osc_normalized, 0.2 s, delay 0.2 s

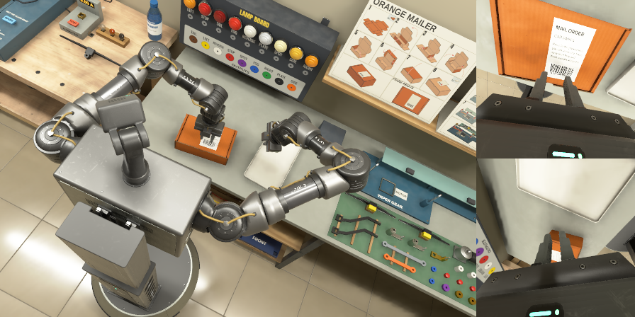R 532 -277 200, 32 20 -93, -84 -39 -37, 16. L 477 -49 114, 1 0 -100, 13 -99 0, 33. Base. Camera -244 -242 1369, 48 3 -88, 38 -91 18

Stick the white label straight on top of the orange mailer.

[0.000, 0.000, 0.000, 0.000, 0.000, 0.000, -0.54, -0.006, 0.250, 0.082, 0.003, -0.047, 0.006, -0.84, 0.000, 0.000, 0.000]
